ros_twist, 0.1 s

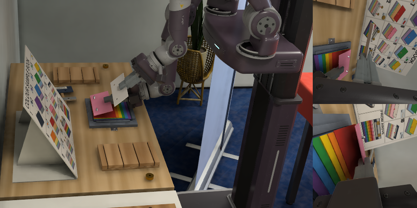R 517 -6 54, 96 -1 -28, 28 -1 96, 1. L 488 144 192, 72 -8 -69, 69 2 72, 1. Base. Camera 770 1662 996, -22 -84 -49, -97 21 9

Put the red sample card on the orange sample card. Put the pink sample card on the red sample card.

right_twist: {linear: {x: 0.001, y: 0.000, z: -0.004}, angular: {x: 0.00, y: 0.00, z: 0.00}}
right_gripper: {position: 0.000}
left_twist: {linear: {x: 0.000, y: 0.000, z: 0.000}, angular: {x: 0.00, y: 0.00, z: 0.00}}
left_gripper: {position: 0.000}
cmd_vel: {linear: {x: 0.000, y: 0.000}, angular: {z: 0.00}}
